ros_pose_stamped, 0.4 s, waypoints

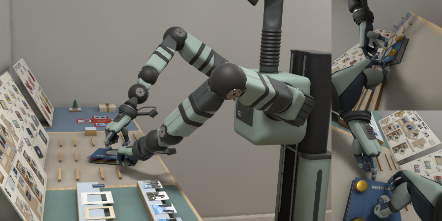R 550 -55 46, 0 0 -100, 86 52 0, 29, tips 13 11 92, 13 68 93, 5 36 60, -8 34 53. L 534 35 2, 19 -31 -93, -48 80 -36, 0, tips 27 -66 80, 24 -93 102, 5 -34 54, -8 -32 49. Base. Camera 728 1394 469, -22 -96 -19, -97 22 3
right_pose: {position: {x: 0.5503, y: -0.0547, z: 0.0459}, orientation: {x: 0.491, y: 0.871, z: 0.001, w: 0.001}}
right_gripper: {position: 0.0290}
right_thumb: {thumb_x: 0.0129, thumb_y: 0.0108, thumb_z: 0.0919}
right_index: {index_x: 0.0128, index_y: 0.0684, index_z: 0.0930}
right_middle: {middle_x: 0.0054, middle_y: 0.0365, middle_z: 0.0596}
right_ring: {ring_x: -0.0084, ring_y: 0.0342, ring_z: 0.0530}
left_pose: {position: {x: 0.5341, y: 0.0355, z: 0.0016}, orientation: {x: -0.263, y: 0.947, z: -0.175, w: 0.051}}
left_gripper: {position: 0.0000}
left_thumb: {thumb_x: 0.0275, thumb_y: -0.0658, thumb_z: 0.0795}
left_index: {index_x: 0.0238, index_y: -0.0926, index_z: 0.1019}
left_middle: {middle_x: 0.0047, middle_y: -0.0339, middle_z: 0.0540}
left_ring: {ring_x: -0.0080, ring_y: -0.0316, ring_z: 0.0493}
base: {forward: 0.0000, left: 0.0000, turn_left: 0.000}

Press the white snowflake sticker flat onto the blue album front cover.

right_pose: {position: {x: 0.5519, y: -0.0621, z: 0.0441}, orientation: {x: 0.503, y: 0.864, z: 0.004, w: 0.005}}
right_gripper: {position: 0.0278}
right_thumb: {thumb_x: 0.0129, thumb_y: 0.0120, thumb_z: 0.0919}
right_index: {index_x: 0.0128, index_y: 0.0682, index_z: 0.0930}
right_middle: {middle_x: 0.0054, middle_y: 0.0365, middle_z: 0.0576}
right_ring: {ring_x: -0.0084, ring_y: 0.0352, ring_z: 0.0503}
left_pose: {position: {x: 0.5318, y: 0.0387, z: 0.0053}, orientation: {x: -0.264, y: 0.947, z: -0.176, w: 0.051}}
left_thumb: {thumb_x: 0.0279, thumb_y: -0.0658, thumb_z: 0.0801}
left_index: {index_x: 0.0241, index_y: -0.0922, index_z: 0.1017}
left_middle: {middle_x: 0.0046, middle_y: -0.0335, middle_z: 0.0541}
left_ring: {ring_x: -0.0079, ring_y: -0.0316, ring_z: 0.0500}
